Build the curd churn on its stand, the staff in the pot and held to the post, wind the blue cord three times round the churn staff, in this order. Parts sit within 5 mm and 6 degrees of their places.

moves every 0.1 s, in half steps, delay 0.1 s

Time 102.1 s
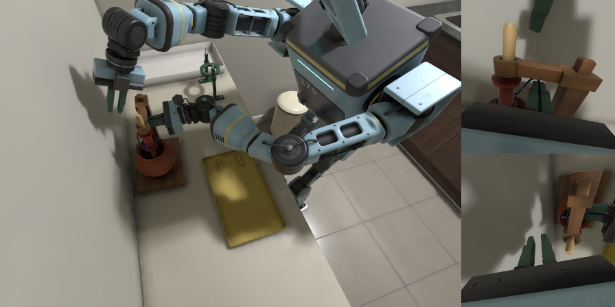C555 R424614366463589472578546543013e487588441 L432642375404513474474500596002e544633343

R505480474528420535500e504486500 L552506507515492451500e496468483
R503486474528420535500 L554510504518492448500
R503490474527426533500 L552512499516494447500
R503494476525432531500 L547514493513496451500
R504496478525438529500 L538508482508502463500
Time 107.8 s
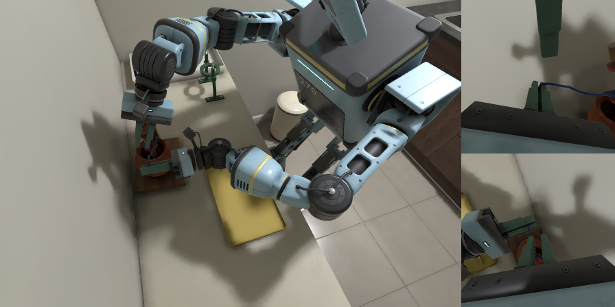C555 R446621341470589465409463483013e495589428 L444637329405497469472557577004e562630309

hold
hold
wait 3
R502508500500502498512
R506516501
R508530501500504496500
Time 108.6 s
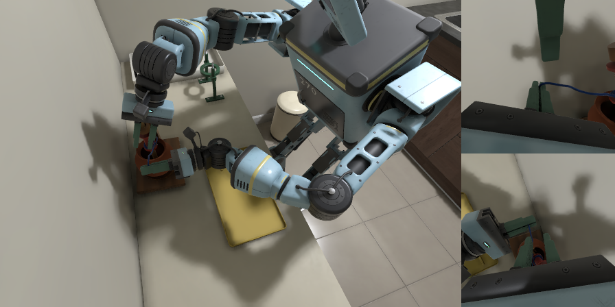C555 R447622341471589466408464483026e494589428 L444637329405497469472558577002e562630309

R510540501500506496500
R508544499500506496500
R503540494
R495534491
R493530489
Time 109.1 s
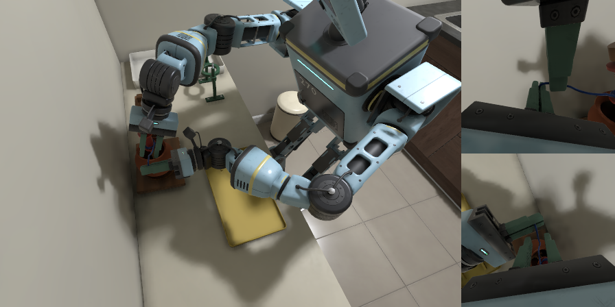C555 R448632340472590467407466487025e492594429 L444637329405497469472558577002e562630309

R495522491
R496514496
R496506498
hold
hold
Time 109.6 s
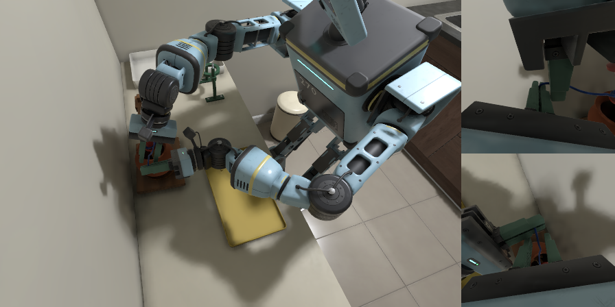C555 R447636339472590467407466487025e494597426 L444637329405497469472558577002e562630309

hold
R500500500498500500474
hold
hold
hold
hold
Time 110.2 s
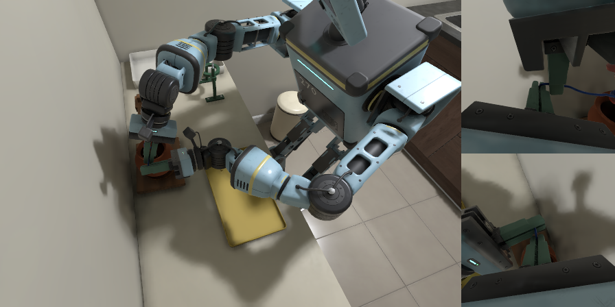C555 R447636338472590466407466487002e493597427 L444637329405497469472558577002e562630309

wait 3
L500500500500500500514
hold
hold
R502498498500500500500
hold
hold
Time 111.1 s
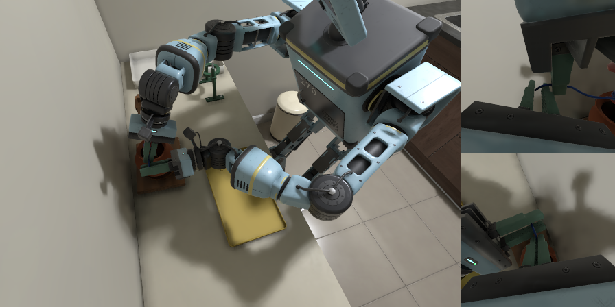C555 R446637339472590467407466487002e493597427 L444636329405497468472557577015e562630309

L510502505500500500515
L523502510
R496492498496504500500 L541506526506504499500
R490490503494510497500 L558506540512506499500
R478492514492520495500 L564502541524508501500
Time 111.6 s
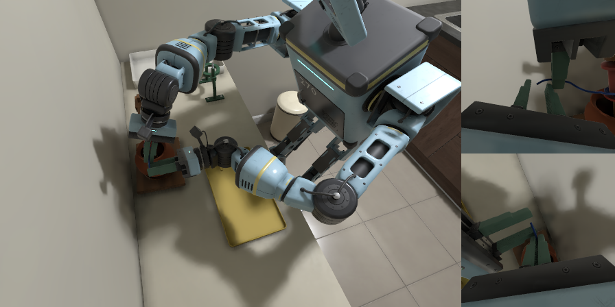C555 R446636340472590467406467489002e493597427 L450636331405497468472555579030e565630307

R469494525491530493500e488490517 L562502545538512500500
R467492531489540489500 L554500542548512501500
R464488532486550484500 L551498548554512502500e526516485
R465486530482560482500 L543500553550512501500
R467484529478568480500 L532504562542508500500
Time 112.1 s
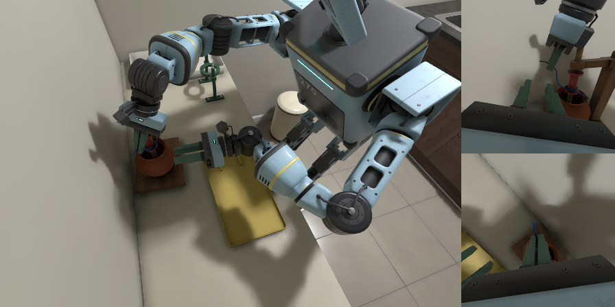C555 R438634347470590468406478527002e491596431 L465636343403507479481519596030e573635301

R469484527476574477500 L517510572528504501500
R471486527472580475500 L501516585518500502500
R475492526472582475500 L481518586508496503500
R477494526474580475500e495492512 L465518587502494502500
R481496526473582473500e495488512 L450516577500494504500
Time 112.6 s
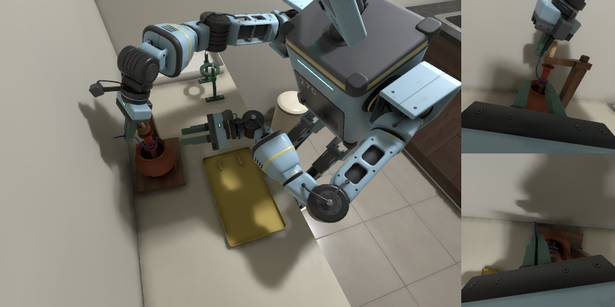C555 R430630354467589470447509584002e489595434 L466640364402510481481500598030e567643311

R485498525473582473500 L437512564497494506500
R490504523473580473500 L429512545497494506500
R490500523472582475500 L423506528499496508500
R492502523472582475500 L422506512497496508500
R496504522470580477500 L428506500497498508500
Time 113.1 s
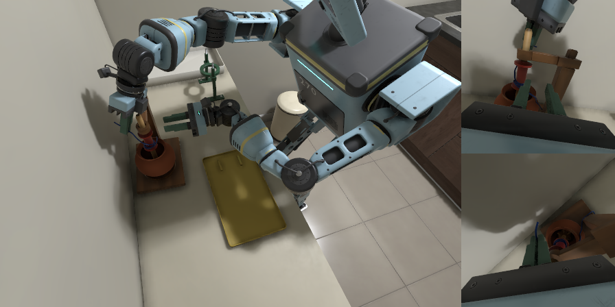C555 R427630360467590472523537590002e487594439 L447643378403504476476500597030e553645332

R496508522470582477500e489502531 L446504496
R494510521470582475500e490500523 L468502497500500502500
R494510517470580475500e492502519 L486500497500500502500
R494514517472576477500e492506519
R495514514480558484500
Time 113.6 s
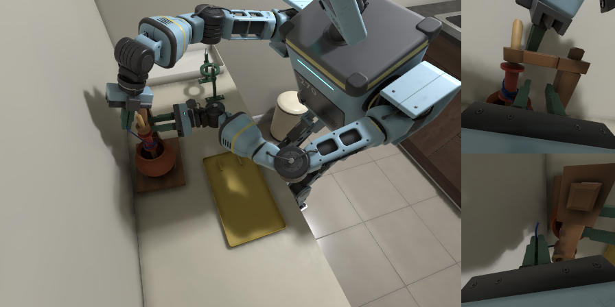C555 R425632366466590473583542536002e484595445 L437644377403500475475500597030e549642341

R495508510487538491500
R500504504492518495500
R500500500498506498500
hold
R500500498500500500500
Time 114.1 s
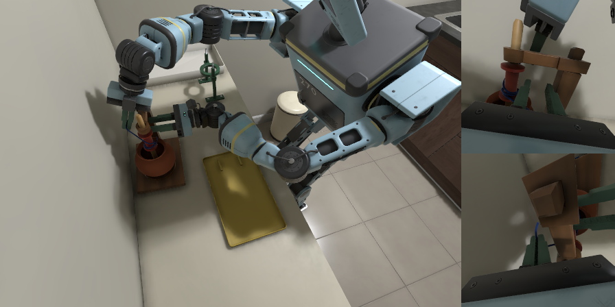C555 R424634368466590473592538511002e483596448 L437644377403500475475500597030e549642341

hold
hold
hold
R500502500498502498500
R500506498497502494500
R500512496491504487500
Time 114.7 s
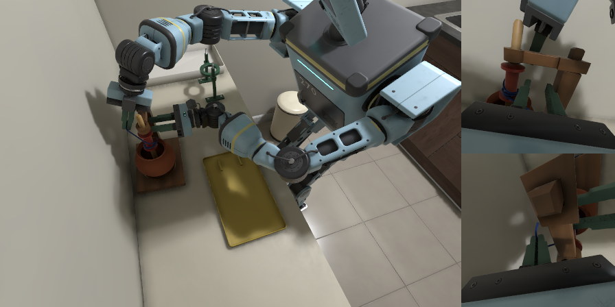C555 R424634367467590473592537509002e483596447 L437644377403500475475500597030e549642341

R501518494488504481500
R499522494488506479500
R499520492488506481500
R501514494490506485500
R500508496493504489500
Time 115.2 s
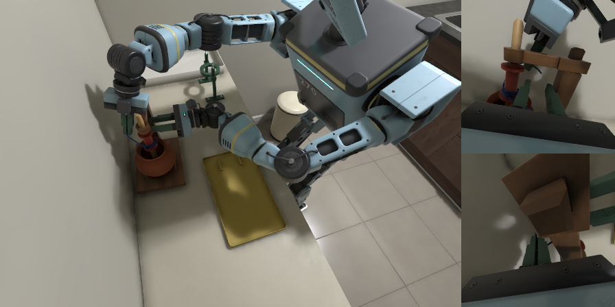C555 R424639366481591464598521502002e483600444 L437644377403500475475500597030e549642341

R500504498
hold
hold
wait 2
L496498500506500501491
L494498499516500504500
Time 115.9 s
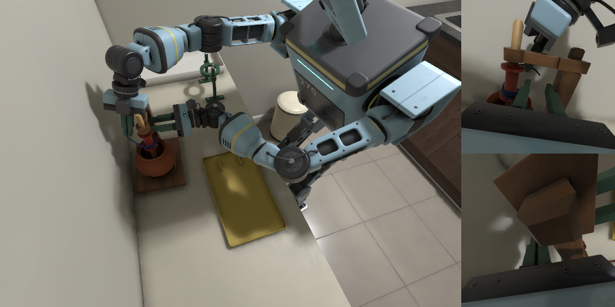C555 R424640365484591463598518500002e484601443 L437644377403500475475500597030e549642341

L490500499529500507500
L486500499541500510500
L484498496549500513500
L482496496553500514500
L482498496551500513500
